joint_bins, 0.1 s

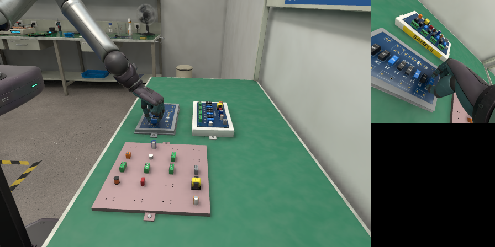R joints -74 65 -49 112 131 17 -72, 490 224 30, 0 0 -100, 100 0 0, 10, tips 15 30 124, 15 64 125, 6 45 63, -10 43 56, -22 41 51. Torso joints 731. Base. Camera 646 -589 422, -4 89 -45, 100 6 2

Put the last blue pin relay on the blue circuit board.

128 130 128 128 129 129 128 0 128 128 128 128 128 128 128 128 128 128 128 128 128 128 128 128 128 128 128
